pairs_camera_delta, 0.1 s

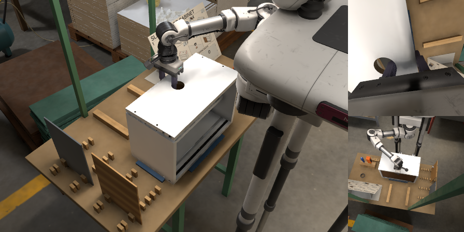R -22 -122 1299, 1 70 72, -78 -45 44, 45. Base. Camera 1114, 1 -69 -72

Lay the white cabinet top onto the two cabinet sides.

position x=+0 y=+5 z=+6 rotation rx=-0.5 ry=+0.4 rz=-0.4 grip=-10
